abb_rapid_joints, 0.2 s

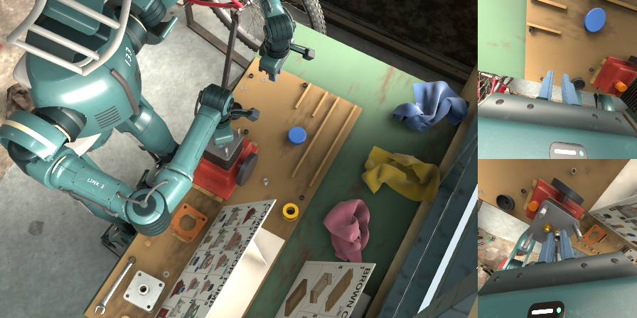R joints 95 4 -89 99 -85 91 -129, 352 69 205, 0 0 -100, 69 -72 0, 12. L joints 112 74 -117 120 92 -83 43, 375 332 166, 0 0 -100, -2 -100 0, 18. Torso joints 386. Base. Camera 750 -527 1696, -20 35 -91, 87 48 -1
T_ROB_R: MoveAbsJ [94.7,4.1,-88.8,99.1,-84.8,90.9,-128.6], vmax, fine, tool0;
T_ROB_R: g_MoveTo 12.0;
T_ROB_L: MoveAbsJ [112.5,74.5,-116.7,119.7,92.5,-82.9,42.6], vmax, fine, tool0;
T_ROB_L: g_MoveTo 17.5;
Set_torso [385.7];
Set_base [0.0,0.0,0.0];

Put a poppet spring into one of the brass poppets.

T_ROB_R: MoveAbsJ [94.2,4.3,-89.4,99.5,-85.5,90.3,-128.4], vmax, fine, tool0;
T_ROB_R: g_MoveTo 0.3;
Set_base [-0.1,0.0,0.0];
